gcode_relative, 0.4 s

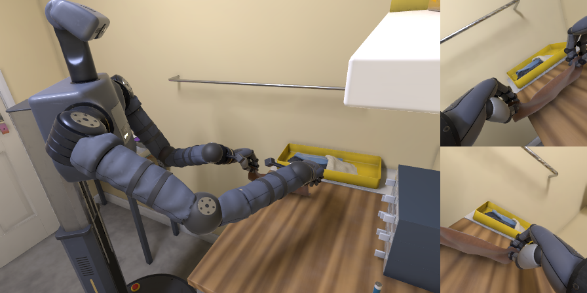R 704 -81 219, 17 35 -92, 69 63 37, 0, tips 15 44 123, 22 55 126, 4 55 125, -12 46 120, -27 50 108. L 552 47 219, 40 9 -91, -71 -60 -37, 0, tips 15 -45 122, 23 -57 125, 5 -54 125, -12 -55 120, -28 -61 109. Base. Camera 324 -817 768, 11 89 -44, 98 -16 -8

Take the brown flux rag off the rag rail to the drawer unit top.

T1 G91 G1 X-10.2 Y-13.1 Z-11.2 A1.3 B-1.4 C-0.6 S0.0
T2 G91 G1 X-10.4 Y-12.8 Z-10.9 A1.1 B-1.4 C-0.1 S0.3
